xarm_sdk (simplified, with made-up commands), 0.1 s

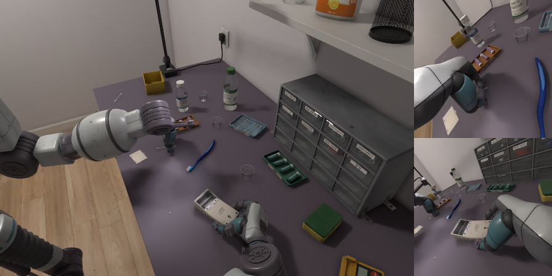R 585 -72 17, -39 68 -62, 87 50 0, 37, tips 22 19 153, 22 96 155, 9 56 78. L 499 287 -1, 0 -1 -100, -16 -99 1, 0, tips 24 -49 134, 28 -66 135, 9 -54 93. Camera 412 -498 703, 21 73 -65, 95 -31 -3
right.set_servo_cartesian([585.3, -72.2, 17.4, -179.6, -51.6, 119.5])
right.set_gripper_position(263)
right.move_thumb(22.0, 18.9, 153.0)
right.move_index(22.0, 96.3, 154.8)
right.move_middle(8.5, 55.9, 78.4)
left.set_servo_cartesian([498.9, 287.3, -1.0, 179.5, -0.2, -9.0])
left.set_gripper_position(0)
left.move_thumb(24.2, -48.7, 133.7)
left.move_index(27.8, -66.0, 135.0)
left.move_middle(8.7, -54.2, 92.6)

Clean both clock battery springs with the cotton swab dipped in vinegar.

right.set_servo_cartesian([585.5, -72.2, 17.3, -179.5, -51.6, 119.4])
right.set_gripper_position(155)
right.move_thumb(24.7, 52.6, 145.2)
right.move_index(26.6, 61.5, 145.9)
right.move_middle(8.5, 56.0, 78.4)
left.set_servo_cartesian([498.1, 286.0, -2.0, 179.4, 0.0, -9.1])
left.move_thumb(24.2, -50.7, 131.7)
left.move_index(27.8, -63.0, 134.0)
left.move_middle(8.7, -54.2, 89.6)
